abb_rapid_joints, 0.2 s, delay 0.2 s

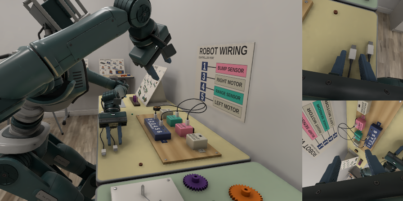R joints 107 94 -75 112 -54 74 -96, 396 -338 318, 50 61 -62, -63 -23 -74, 56. L joints 65 8 -94 115 -132 50 22, 260 -192 26, 0 -73 -69, -100 0 -1, 30. Torso joints 261. Base. Camera 221 -890 359, 25 94 -24, 97 -25 1
T_ROB_R: MoveAbsJ [107.2,94.1,-74.6,112.3,-54.1,73.6,-96.1], vmax, fine, tool0;
T_ROB_R: g_MoveTo 55.7;
T_ROB_L: MoveAbsJ [65.1,7.8,-93.5,115.1,-131.6,50.1,22.3], vmax, fine, tool0;
T_ROB_L: g_MoveTo 29.8;
Set_torso [261.1];
Set_base [0.0,0.0,0.0];

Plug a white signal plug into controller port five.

T_ROB_R: MoveAbsJ [107.1,94.1,-74.7,112.0,-53.9,73.6,-96.3], vmax, fine, tool0;
T_ROB_L: MoveAbsJ [63.6,6.2,-94.9,112.0,-132.7,48.3,20.6], vmax, fine, tool0;
Set_base [0.0,0.2,0.0];
